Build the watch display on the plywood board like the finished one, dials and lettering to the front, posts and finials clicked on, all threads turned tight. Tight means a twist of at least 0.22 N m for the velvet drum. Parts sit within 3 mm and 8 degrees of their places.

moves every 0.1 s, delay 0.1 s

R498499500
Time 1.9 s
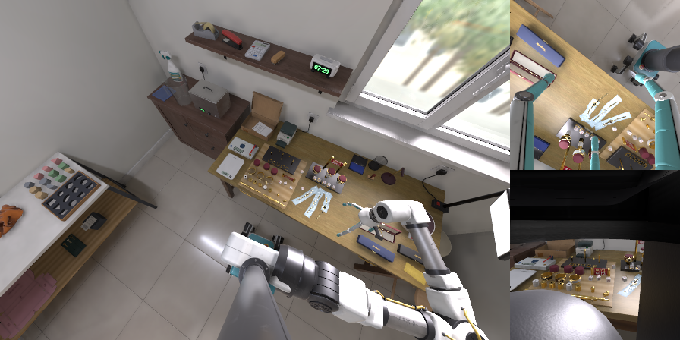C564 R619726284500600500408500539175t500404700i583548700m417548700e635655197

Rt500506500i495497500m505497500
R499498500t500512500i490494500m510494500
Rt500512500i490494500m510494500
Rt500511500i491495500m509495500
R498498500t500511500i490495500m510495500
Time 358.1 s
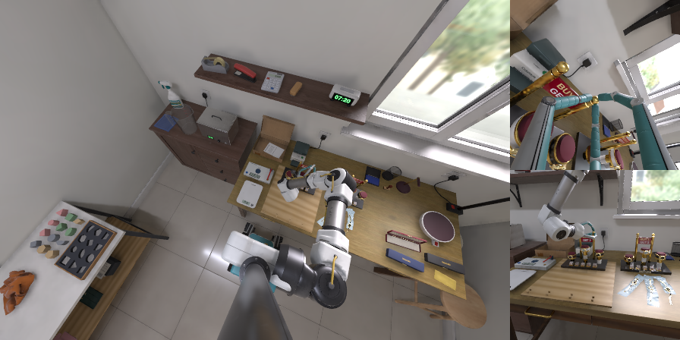C564 R596760381566519573570451448013t500487699i511506699m490507700e585665316

hold
R498501500t500520493i470485486m529482485
R498503500t500530487i459479477m539476476
Ri458478476m540475475
Rm540475475
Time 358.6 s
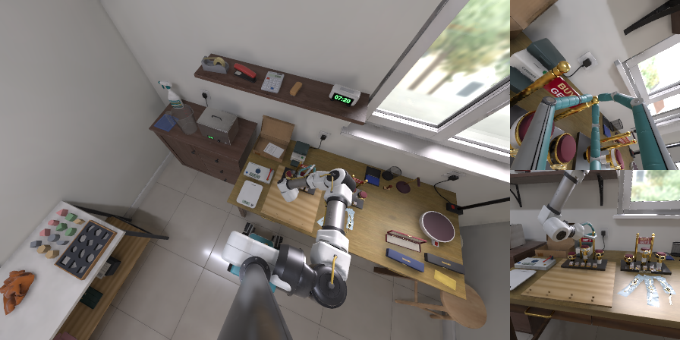C564 R596761382566519573570451448012t500488699i511507699m490507699e584665316

R499501499
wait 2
R498498499t500522492i465482482m533478481
R498497499t500518494i470485486m528481485
Rt500515495i474487488m525483487
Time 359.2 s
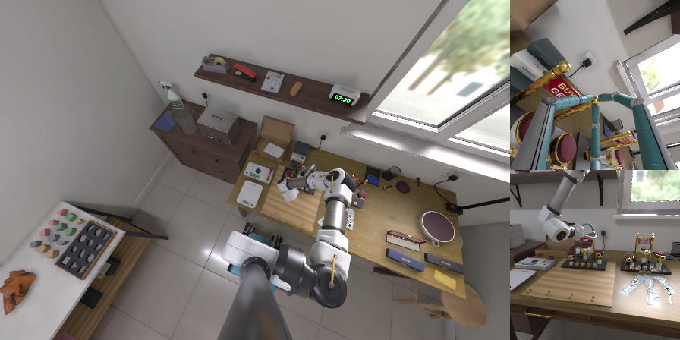C564 R596761382566519573570451448012t500488698i511507699m490507699e584666316

R499497499t500513496i476489490m522485489
Rt500512496i478490491m521486490
Rt500511497i480491492m519487491
Ri481492492m519488491
Rt500510497i482492493m518489492
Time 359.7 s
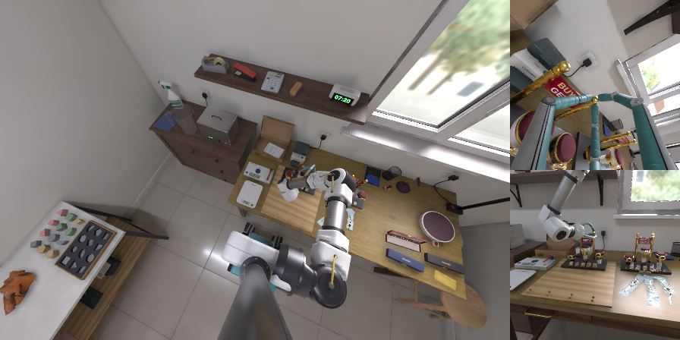C564 R596761381566519573571451448013t500487699i511506699m490506700e584665316

R498498500t500506498i491496497m509494496
Rt500501500i500500501m501500500
Rt500499500i501501500m500501500
Rt500499500i501501500m499501500
Rt500498499i502501499m499501499
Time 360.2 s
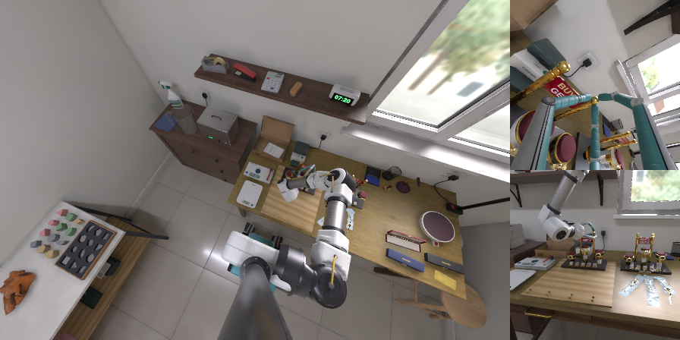C564 R596761381566519573571451448016t500485700i512507700m487508700e584665316

Rt500497500i503501500m499501500
Rt500495500i505502500m495503499
Rt500497500
Rm497501500
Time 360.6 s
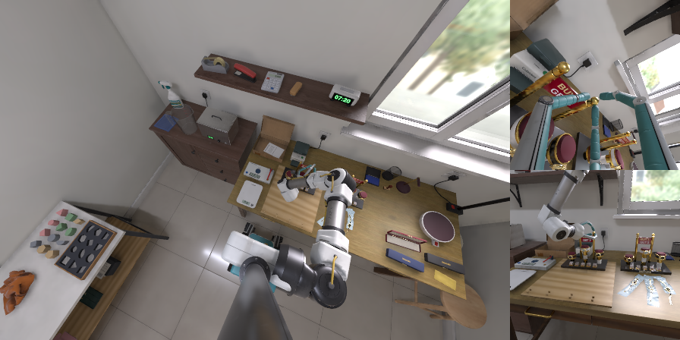C564 R596760381566519573571451448025t500481700i516509699m484510700e584665316

Ri501501500
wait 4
R492496491
R486493482
R485489470
